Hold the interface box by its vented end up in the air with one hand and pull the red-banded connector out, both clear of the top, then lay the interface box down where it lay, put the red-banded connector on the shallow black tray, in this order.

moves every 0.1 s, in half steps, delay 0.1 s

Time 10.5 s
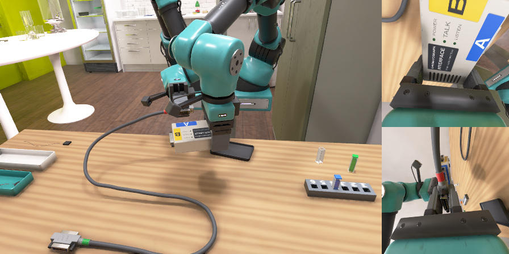C528 R489575404513516402499599516016 L509582380498599516487484598075

hold
L500512494497506500500
L497528489493514502500
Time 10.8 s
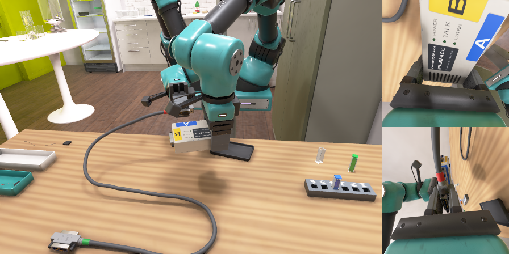C528 R489575404513516402499599516016 L509582380498599516487484598075

L495546482489522501500
L495556479486528501500
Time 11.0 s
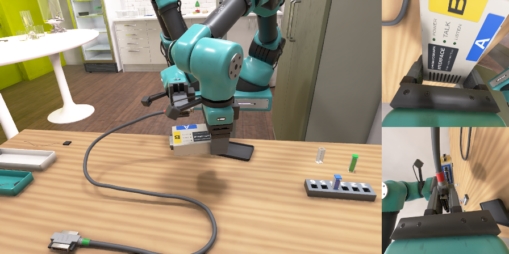C528 R489575404513516402499599516016 L509585379498599513492487599075

L494572476485530502500
L494576476485528502500
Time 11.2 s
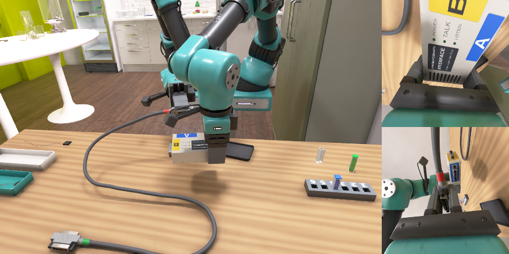C528 R489575404513516402499599516016 L508593376499600507505493600075

L496574483489520501500
L498562493493510502500
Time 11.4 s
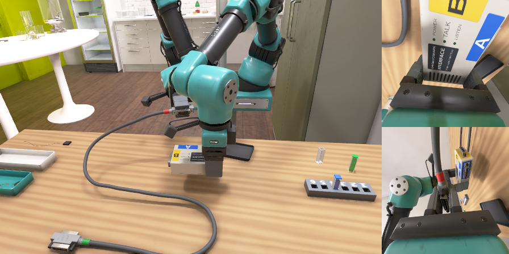C528 R489575404513516402499599516016 L508599374499600503513497599075

L500544497497504500500
L499526499
